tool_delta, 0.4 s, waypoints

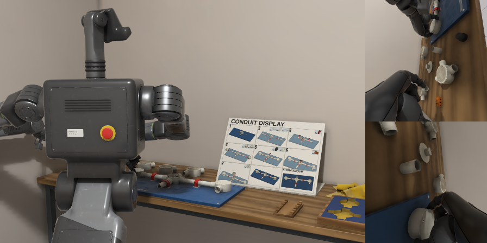R -216 503 1882, 54 84 -5, -4 8 100, 40, tips 15 10 124, 15 84 125, 6 45 63, -10 43 56, -22 42 51. L -542 437 1931, -6 82 57, -97 9 -23, 52, tips 15 -1 124, 15 -92 125, 6 -43 74, -10 -40 66, -22 -39 60. Base. Camera 540, 0 15 99, 100 1 0

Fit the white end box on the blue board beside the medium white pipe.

R494495504500500500485t502517499i502483499m500500500r500499500l500500500 L500500500500500500501t500501500i500499500m500500500r500500500l501500499 B500500500
